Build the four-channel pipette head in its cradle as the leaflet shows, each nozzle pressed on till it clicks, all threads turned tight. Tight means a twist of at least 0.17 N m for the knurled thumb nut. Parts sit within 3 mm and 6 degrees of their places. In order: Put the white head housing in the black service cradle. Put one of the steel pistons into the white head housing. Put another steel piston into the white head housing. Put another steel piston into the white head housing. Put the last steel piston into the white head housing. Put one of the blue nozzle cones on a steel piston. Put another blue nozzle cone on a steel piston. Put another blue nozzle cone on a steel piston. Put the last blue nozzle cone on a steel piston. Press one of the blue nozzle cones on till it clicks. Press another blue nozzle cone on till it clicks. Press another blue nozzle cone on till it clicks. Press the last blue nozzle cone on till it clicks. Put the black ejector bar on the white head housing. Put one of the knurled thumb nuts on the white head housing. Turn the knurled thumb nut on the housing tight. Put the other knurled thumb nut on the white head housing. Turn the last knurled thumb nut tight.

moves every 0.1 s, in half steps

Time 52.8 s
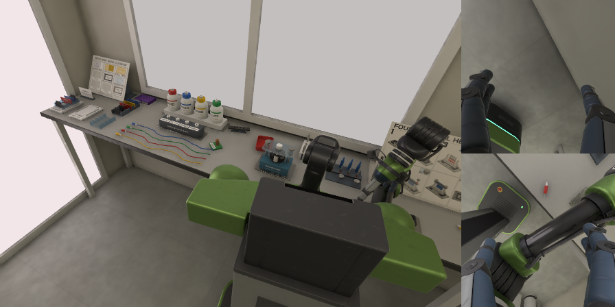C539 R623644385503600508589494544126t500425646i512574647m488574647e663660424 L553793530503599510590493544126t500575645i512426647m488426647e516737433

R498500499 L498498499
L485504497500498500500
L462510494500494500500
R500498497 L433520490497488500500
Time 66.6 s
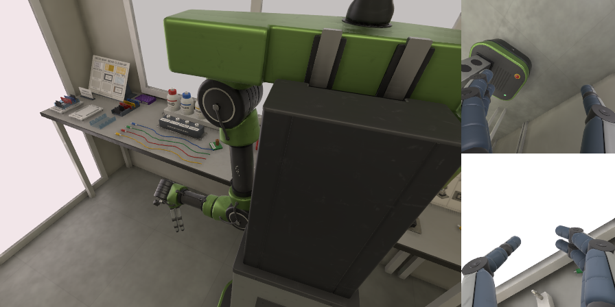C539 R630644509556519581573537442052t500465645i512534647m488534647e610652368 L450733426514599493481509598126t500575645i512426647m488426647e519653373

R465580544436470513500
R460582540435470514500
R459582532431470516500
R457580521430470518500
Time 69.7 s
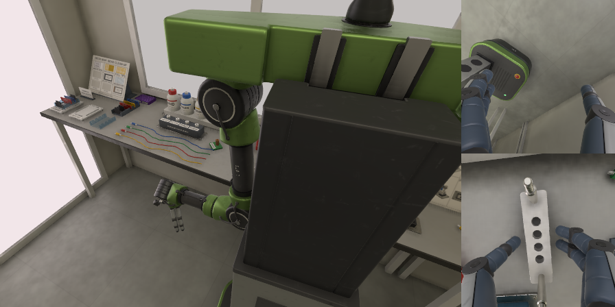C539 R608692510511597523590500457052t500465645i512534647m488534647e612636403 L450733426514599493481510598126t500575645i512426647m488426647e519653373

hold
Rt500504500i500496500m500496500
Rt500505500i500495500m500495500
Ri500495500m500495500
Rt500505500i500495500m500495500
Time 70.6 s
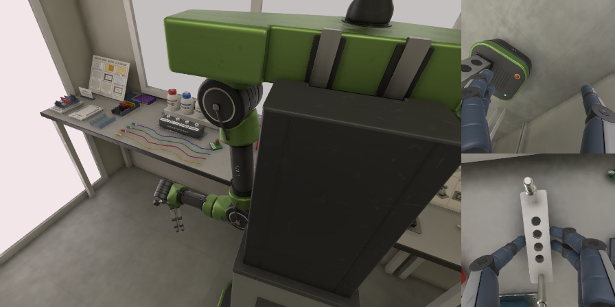C539 R608692510511597523590500457032t500475645i512524647m488524647e612636403 L450733426514599493481510598126t500575645i512426647m488426647e519653373

Rt500499500i500495500m500495500
Rt500505499i500496499m500496499
Rt500516494i500489496m500489496
Rt500526489i500483493m500483493
R501494498t500527488i500481493m500481493
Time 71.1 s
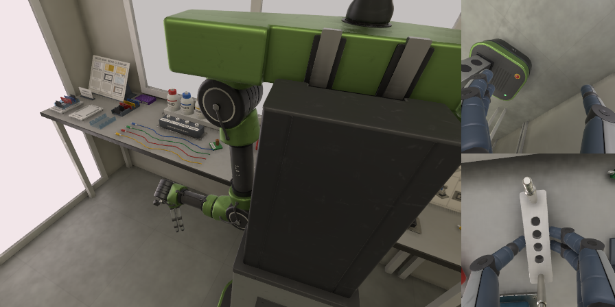C539 R608692510511597523590500457028t500477644i512522646m488522646e612636403 L450733426514599493481510598126t500575645i512426647m488426647e519653373

R501474498i500480493m500480493
R502446497t500524490
R508420489503502500500
R519406477503506500500m500479492
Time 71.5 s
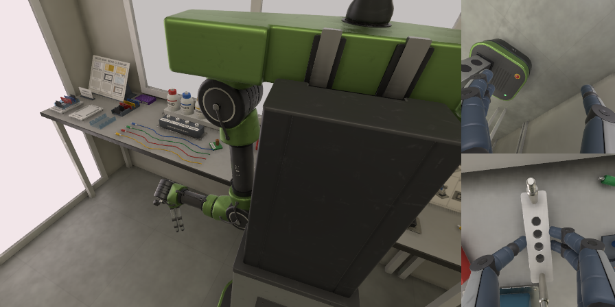C539 R608685509512597523590500456028t500478644i512522646m488522646e612637402 L450733426514599493481510598126t500575645i512426647m488426647e519653373

R540412452505512496500
R560424432506518495500
R577442413508524493500
R586450407509526492500
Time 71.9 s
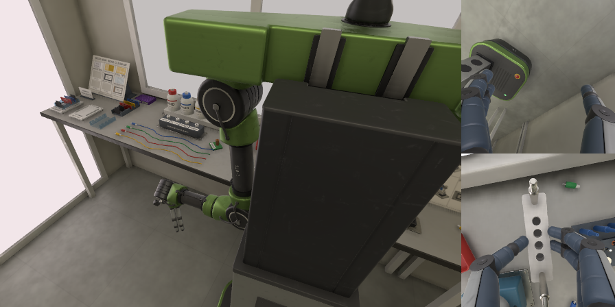C539 R617671500516595526586500448028t500478644i512522646m488522646e614642393 L450733426514599493481510598126t500575645i512426647m488426647e519653373

R588458404509528492500
R590460402509528492500
R588464401506528492500
R588464401506528492500
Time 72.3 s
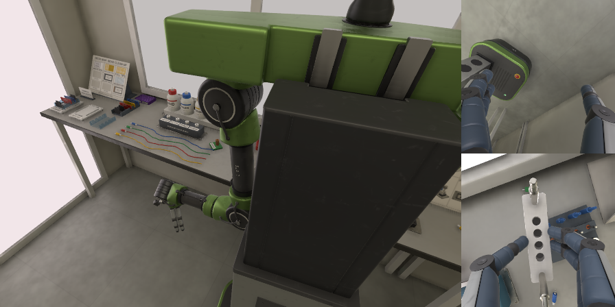C539 R633664483525593527576499435028t500478644i512522646m488522646e616649379 L450733426514599493481509598126t500575645i512426647m488426647e519653373

R588468401506530492500
R591470400506530492500
R591472400505530494500
R592474402505528494500
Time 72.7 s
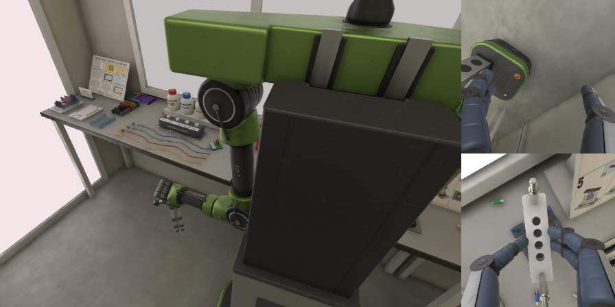C539 R648659466533591526563499422028t500478644i512522646m488522646e616652367 L450733426514599493481509598126t500575645i512426647m488426647e519653373

R592476402504528495500
R591480400504528495500
R591482400502530497500
R591486400502530497500
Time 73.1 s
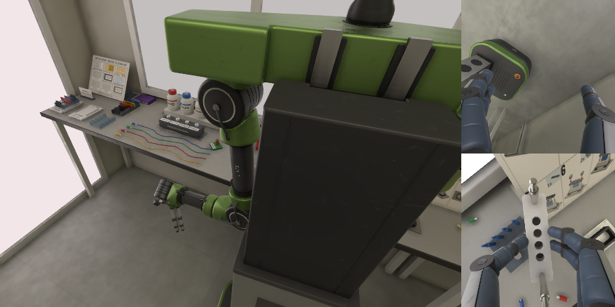C539 R665656448539589522549500413028t500478644i512522646m488522646e616654358 L450733426514599493481509598126t500575645i512426647m488426647e519653373

R591488400502530497500
R592490399501528496500
R592492399500528497500
R592494399500530497500
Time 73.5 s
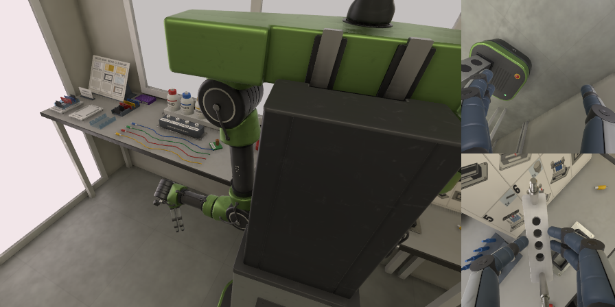C539 R681654431544589516533500406028t500478644i512522646m488522646e615654353 L450733426514599493481509598126t500575645i512426647m488426647e519653373

R591496400500530500500
R591496400500530500500t500523491i500479492
R592496402500528500500
R594494400499528502500
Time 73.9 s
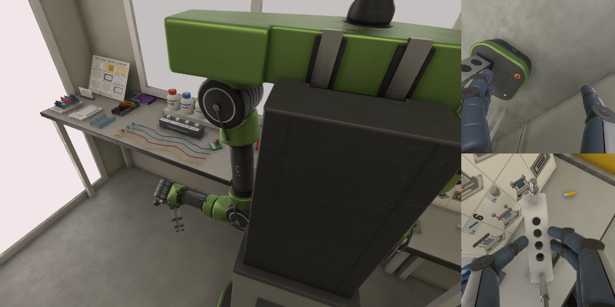C539 R697654413545589508516501401028t500478644i512522646m488522646e616654352 L450733426514599493481509598126t500575645i512426647m488426647e519653373

R594492400499530502500
R592492399500530503500
R591492400500530503500
R591490400501530506500
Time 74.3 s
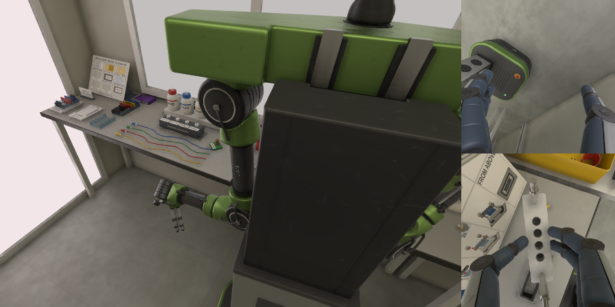C539 R714653396544590500498501400028t500478644i512522646m488522646e623653352 L450733426514599493481509598126t500575645i512426647m488426647e519653373

R591488400501530506500
R591486400501528506500
R592486399501528508500
R592484399501528508500
